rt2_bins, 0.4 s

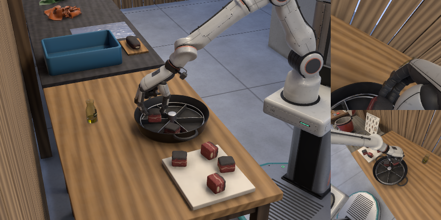R 629 -340 97, -1 0 -100, 74 -68 -1, 45, tips 21 33 177, 34 100 178, 9 100 178, -14 58 87, -30 57 79. Camera 1654 835 1042, -58 -63 -52, -72 69 -2

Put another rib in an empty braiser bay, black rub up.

0 128 128 104 128 128 128 201 128 129 128 127 127 128 128 127 127 128 129 127 128 128 127
